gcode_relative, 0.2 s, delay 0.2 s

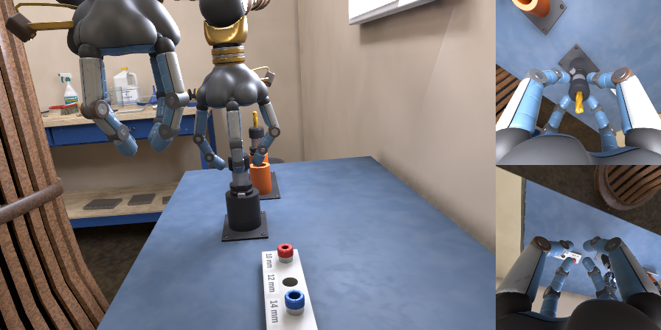R 513 -190 243, 0 0 -100, 13 99 0, 32, tips 0 -26 179, 26 0 179, 0 26 179, -26 0 178. L 555 48 144, 0 0 -100, 94 33 0, 51, tips 0 35 178, 35 0 179, 0 -35 179, -35 0 179. Camera 795 -589 330, -31 91 -28, 95 30 -9

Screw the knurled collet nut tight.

T1 G91 G1 X0.0 Y0.0 Z0.0 A0.0 B0.0 C0.0 S32.8
T2 G91 G1 X0.0 Y0.0 Z0.0 A0.0 B0.0 C20.3 S50.6
